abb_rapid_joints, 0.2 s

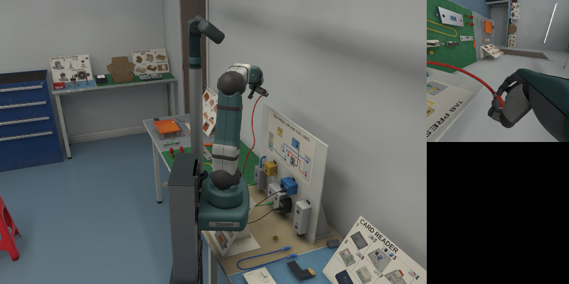R joints -74 4 101 18 -64, 249 565 1472, 67 36 -65, -50 87 -3, 3, tips 19 34 107, 19 58 107, 7 46 62. Torso joints 859. Base. Camera 61 -1189 2063, -4 90 -44, 100 4 0
MoveAbsJ [-73.8,4.1,100.9,17.7,-64.2], vmax, fine, tool0;
g_MoveTo 2.9;
Set_thumb [18.5,33.7,106.6];
Set_index [19.2,57.7,107.1];
Set_middle [6.6,45.6,62.3];
Set_torso [859.0];
Set_base [0.0,0.0,0.0];

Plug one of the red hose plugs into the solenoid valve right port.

MoveAbsJ [-73.8,4.1,100.8,17.8,-64.1], vmax, fine, tool0;
g_MoveTo 0.0;
Set_thumb [19.9,43.2,102.5];
Set_index [20.8,48.1,101.4];
Set_middle [6.6,45.5,62.4];
